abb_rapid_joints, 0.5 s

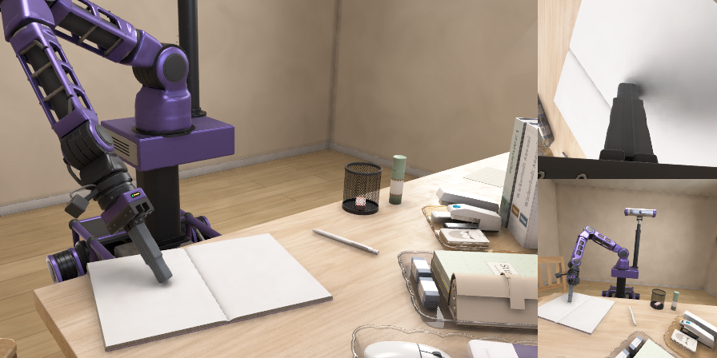R joints 80 60 49 110 -13 8 -151, 510 -258 773, 62 21 -76, -72 -24 -65, 0. Torso joints 56. Camera 1202 -590 1193, -74 59 -32, 61 79 2
MoveAbsJ [80.3,59.9,48.7,110.1,-13.3,8.0,-151.3], vmax, fine, tool0;
g_MoveTo 0.0;
Set_torso [55.5];

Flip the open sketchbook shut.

MoveAbsJ [81.2,59.0,49.2,111.1,-13.3,8.5,-151.0], vmax, fine, tool0;
